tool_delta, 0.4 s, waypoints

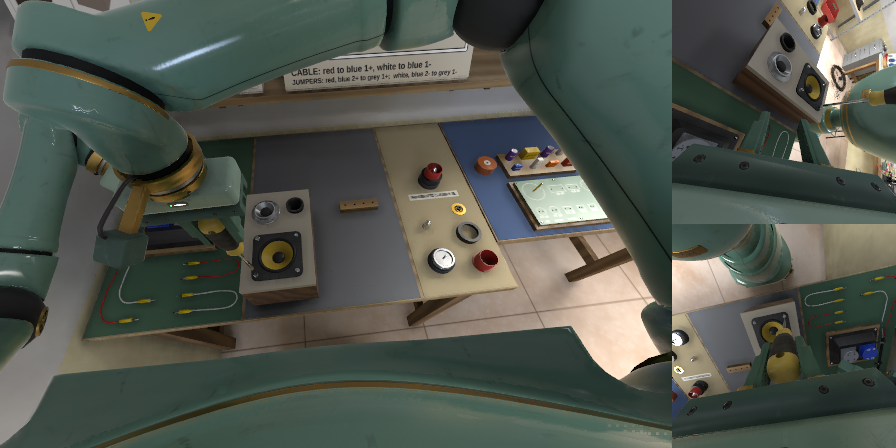R -158 308 165, 0 100 0, -99 0 -14, 31. L -299 411 295, 72 67 -19, 27 -52 -81, 40. Base. Head -5 59. Camera 597, 0 86 51, 100 0 0

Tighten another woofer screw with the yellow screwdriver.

R504500504500500500469 L500500500500500500500 B500500500
